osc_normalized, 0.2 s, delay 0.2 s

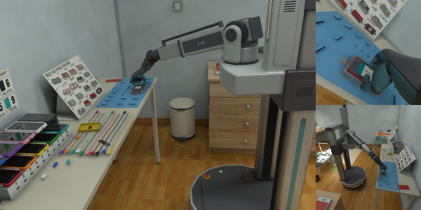R 624 -405 813, 0 -1 -100, 99 -10 0, 9, tips 17 28 104, 17 68 108, 6 37 87, -9 32 78, -18 32 70. Base. Camera 306 1245 1405, 11 -91 -40, -99 -9 -7

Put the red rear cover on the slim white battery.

[0.089, -0.061, 0.091, 0.000, 0.000, 0.000, 0.72, -0.004, -0.028, -0.003, -0.006, 0.031, 0.001, 0.000, 0.000, 0.000, 0.000, 0.000, 0.000, 0.000, 0.000, 0.000, 0.000, 0.000, 0.000]
